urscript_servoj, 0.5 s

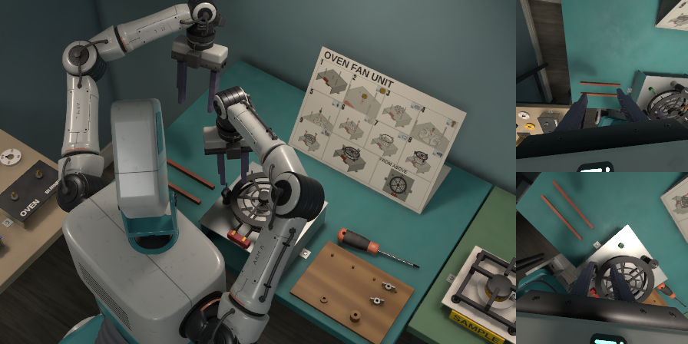R joints 134 -6 -107 80 138 -82 22, 366 93 1012, -1 0 -100, 79 -61 0, 39. L joints 129 46 -112 76 -54 113 -124, 438 310 1056, -24 -11 -97, 42 -91 0, 70. Torso joints 268. Base. Camera -348 -733 2419, 43 45 -79, 73 -69 1
servoj([2.3352, -0.1003, -1.8667, 1.3880, 2.4011, -1.4279, 0.3889]) # right
rq_move(177) # right
servoj([2.2437, 0.8096, -1.9463, 1.3201, -0.9422, 1.9656, -2.1636]) # left
rq_move(116) # left
set_torso([0.268])
set_base([0.000, 0.000, 0.0000])

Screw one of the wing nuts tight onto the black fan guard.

servoj([2.2909, 0.0146, -1.8232, 1.4835, 2.3151, -1.4545, 0.1343]) # right
servoj([2.2432, 0.8092, -1.9463, 1.3191, -0.9418, 1.9658, -2.1640]) # left
set_base([0.000, 0.000, 0.0002])
